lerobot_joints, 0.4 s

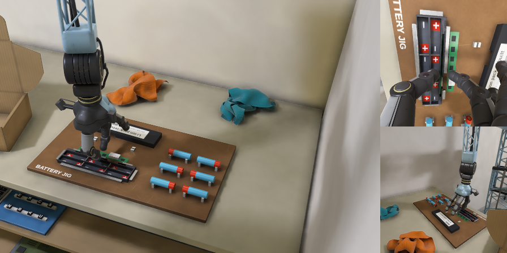R joints 5 84 -6 103 -22 -15 24, 563 -89 61, 10 -1 -99, 99 -12 10, 16, tips 0 -21 179, 30 106 171, 0 19 182, -30 106 171. Torso joints 932. Camera -275 -498 839, 78 14 -61, 21 -98 4
{"j1.pos": 4.7, "j2.pos": 84.5, "j3.pos": -5.5, "j4.pos": 103.4, "j5.pos": -22.2, "j6.pos": -14.9, "j7.pos": 23.7, "grip.pos": 11, "thumb_x.pos": 0.0, "thumb_y.pos": -20.8, "thumb_z.pos": 179.0, "index_x.pos": 30.3, "index_y.pos": 105.8, "index_z.pos": 170.6, "middle_x.pos": 0.0, "middle_y.pos": 18.9, "middle_z.pos": 181.6, "ring_x.pos": -30.3, "ring_y.pos": 106.4, "ring_z.pos": 170.6, "t1.pos": 931.5}

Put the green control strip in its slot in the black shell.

{"j1.pos": 4.7, "j2.pos": 84.5, "j3.pos": -5.5, "j4.pos": 103.4, "j5.pos": -22.2, "j6.pos": -14.9, "j7.pos": 23.7, "grip.pos": 100, "thumb_x.pos": 0.0, "thumb_y.pos": -89.9, "thumb_z.pos": 177.4, "index_x.pos": 30.3, "index_y.pos": 124.1, "index_z.pos": 157.5, "middle_x.pos": 0.0, "middle_y.pos": 90.6, "middle_z.pos": 178.7, "ring_x.pos": -30.3, "ring_y.pos": 124.2, "ring_z.pos": 157.3, "t1.pos": 931.6}
